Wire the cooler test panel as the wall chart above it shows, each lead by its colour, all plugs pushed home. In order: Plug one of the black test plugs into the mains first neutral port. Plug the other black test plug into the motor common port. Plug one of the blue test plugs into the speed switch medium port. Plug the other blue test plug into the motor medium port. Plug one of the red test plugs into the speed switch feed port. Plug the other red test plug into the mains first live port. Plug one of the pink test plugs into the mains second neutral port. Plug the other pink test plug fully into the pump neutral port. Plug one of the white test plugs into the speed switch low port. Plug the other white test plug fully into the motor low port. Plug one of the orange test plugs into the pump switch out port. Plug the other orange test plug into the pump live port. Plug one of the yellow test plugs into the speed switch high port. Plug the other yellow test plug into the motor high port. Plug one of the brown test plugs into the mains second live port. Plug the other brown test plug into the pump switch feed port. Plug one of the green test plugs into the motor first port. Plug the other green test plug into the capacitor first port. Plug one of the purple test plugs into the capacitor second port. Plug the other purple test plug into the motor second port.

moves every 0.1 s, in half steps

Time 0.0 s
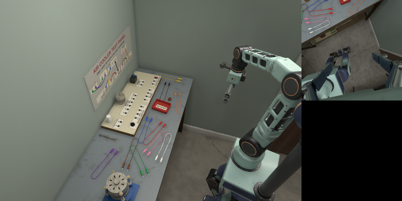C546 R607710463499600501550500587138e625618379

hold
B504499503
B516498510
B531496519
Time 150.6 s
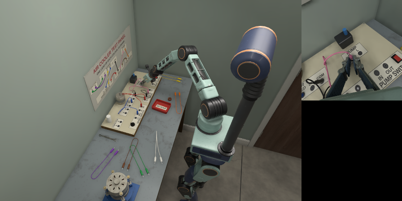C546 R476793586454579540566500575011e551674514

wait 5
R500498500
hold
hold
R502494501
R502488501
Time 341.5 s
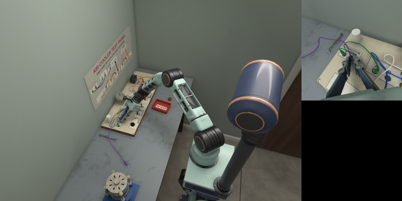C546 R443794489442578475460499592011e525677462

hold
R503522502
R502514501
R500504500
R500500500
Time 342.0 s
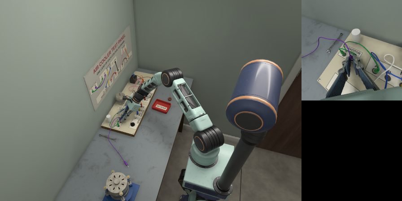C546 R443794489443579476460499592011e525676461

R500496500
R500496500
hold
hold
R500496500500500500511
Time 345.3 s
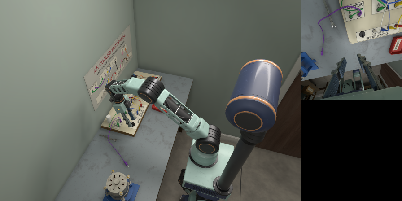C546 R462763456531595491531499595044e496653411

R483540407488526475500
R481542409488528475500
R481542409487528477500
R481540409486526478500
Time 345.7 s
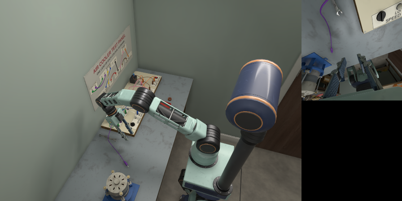C546 R458772436544586475550500587044e487666409

R484538408486526478500
R485540411484528480500
R484544415482528481500e473570504
R487550433482526481500
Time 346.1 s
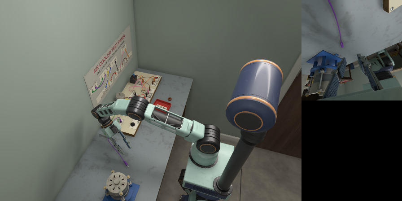C546 R455781416550574456566500575044e481680409

R489558452482524483500
R494556470484522487500
R498546489487518491500
R499530497492510494500
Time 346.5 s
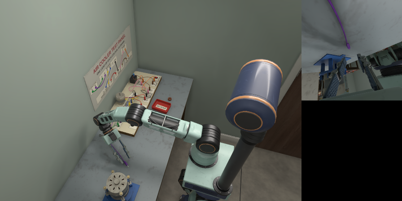C546 R453792409550563440577499564044e479696414

R500516500
hold
hold
hold
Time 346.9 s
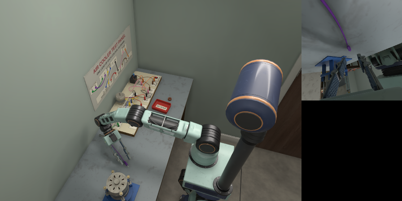C546 R453794409550561439578500563044e479699415

hold
R497512505499500502478
R492526509
R494532508
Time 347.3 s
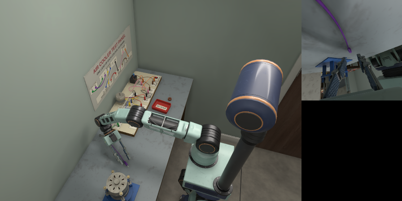C546 R452797410549561438578500563038e479703416

R497530505
R498526503
R497522501
hold
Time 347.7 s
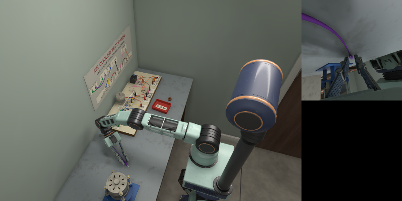C546 R452803410550561438578500563022e479709418

hold
R500500500502500501478
hold
hold
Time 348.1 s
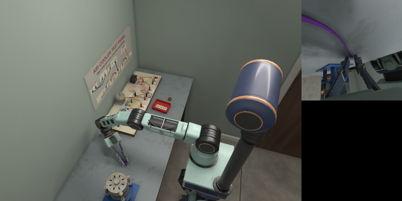C546 R452803410549562439578500563014e479709417

hold
hold
hold
hold
hold
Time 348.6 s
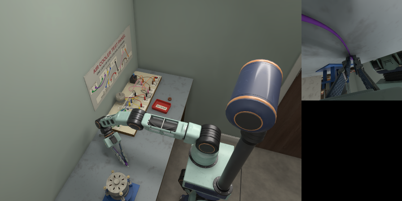C546 R452803410549562439578500563011e479709417

R500476500
R502448504500498500500
R502426518505494503500
R506420535507488507500
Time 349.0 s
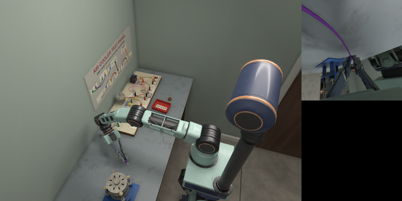C546 R452793412549564441577500564011e479699416

R507428558511482512500
R510442576516476515500
R510452583518472517500
R510456583517472518500e512446486
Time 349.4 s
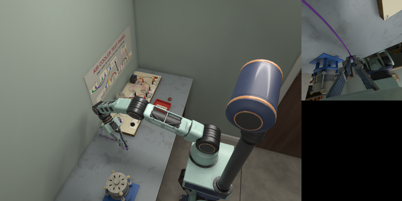C546 R454780427550575456565501576011e482684415

R509458585517472521500e515442488
R508462582517472521500
R508466582516474523500
R505470583515476524500
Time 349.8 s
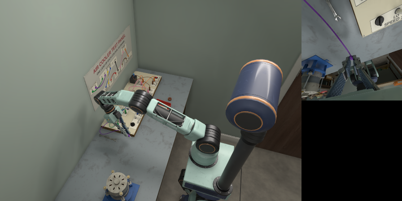C546 R456771445543587475548501588011e486671414

R505474583514476526500
R505478580513478528500
R503484579512480529500
R501488578511480531500
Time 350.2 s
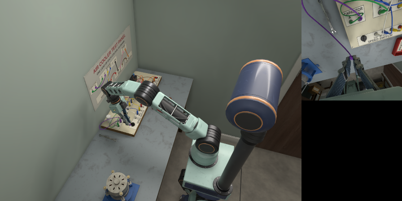C546 R457766463527596490533501594011e494659416

R501494578510482533500
R501498575510484533500
R499502574508484534500
R497506573508486534500
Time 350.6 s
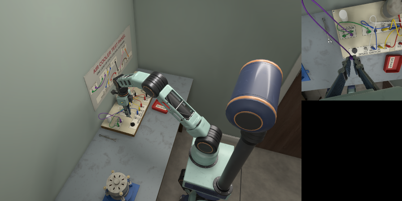C546 R457766479504600499520501598011e503652423

R499508574506486535500
R497506573505486537500
R497504573505486537500e552498559
R498504571503486535500
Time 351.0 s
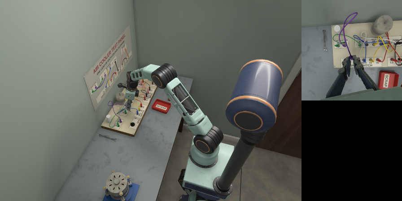C546 R456767496478598502509500600011e514650435

R498506571503486535500
R497508573502486537500
R496518567500486536500
R493534558500488533500
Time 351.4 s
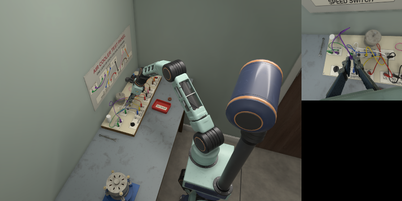C546 R456770511454589499498500600011e527657451

R488556543499490531500
R488570526499492523500
R489568512499494516500
R491550503499496509500
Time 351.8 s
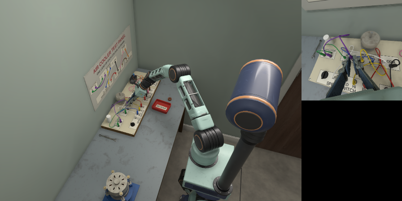C546 R454783518440580495492500600011e535672464

R494526498499498504500
R498508496
hold
hold
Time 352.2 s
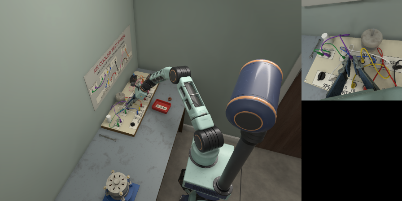C546 R453786518438578494491500600011e535676466

hold
hold
R499506502501500498500
R499510504
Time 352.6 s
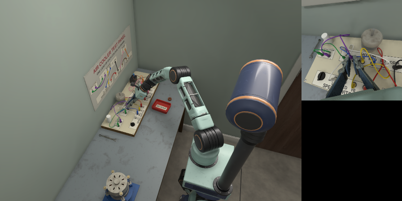C546 R453787518439579494491500600011e535676466

R499512504501500498500
R501512503502500497500
R500512500
R500510500
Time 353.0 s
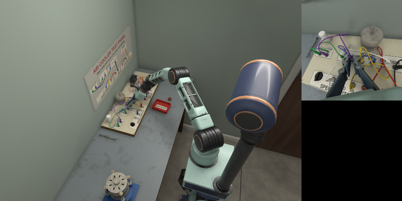C546 R453789518440580495491499600011e534677466

R500510500
R500510500
R499512502
R501514503
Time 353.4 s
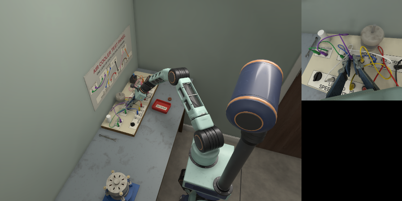C546 R453790518440580495491499600011e534679467

hold
hold
hold
hold
R502510501
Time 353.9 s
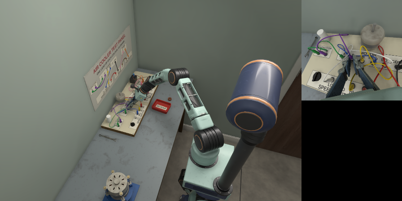C546 R453791518440580495491499600011e534679467

R502514501
R503520502
R503524502501500498500
R505528503
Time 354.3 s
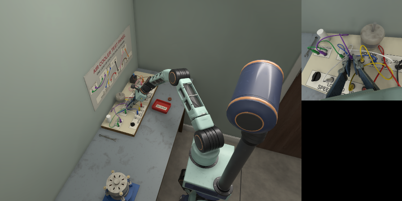C546 R453792518439579495490499600011e535680467

R506532502
R506534502
R503532502
hold
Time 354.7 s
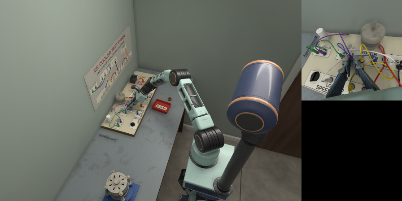C546 R454793518438578495490499600011e535682468

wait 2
R502526501
hold
R503524502
R501516503
R501508503
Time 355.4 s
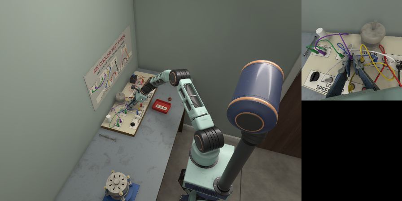C546 R454794518438579495490499600011e535682468

R499502502
R499498502
hold
hold
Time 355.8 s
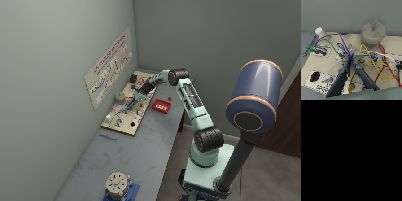C546 R453793518440580495491499600011e534680467

R499498502500500500511
hold
hold
hold
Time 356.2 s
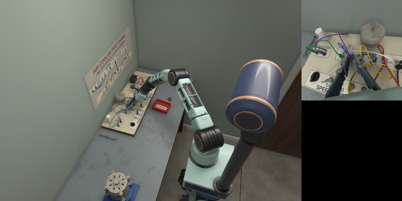C546 R453793519440580495491499600022e534680467

R503490499
R509470501
R516448501
R522436500e509448482
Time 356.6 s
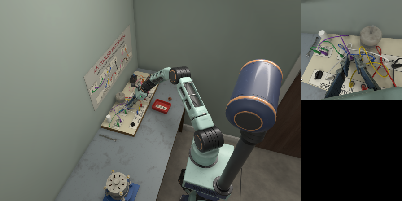C546 R455787519440580495491499600022e536675466

R527430499
R535432494501500496500
R555440486499500490500
R573454474499500487500
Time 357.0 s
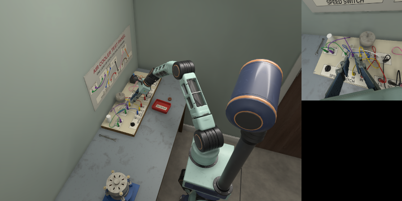C546 R463772517442582496491499600022e539662460

R585466465498500484522
R591470464498498482500
R592472463499498480500
R591474464502498479500
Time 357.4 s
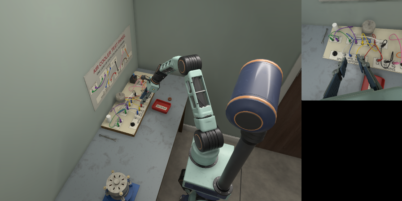C546 R482765510453588496491500600044e544648451

R591474464501500481500
R585474465501500481500
R574478472499500483500
R552484479499498487500
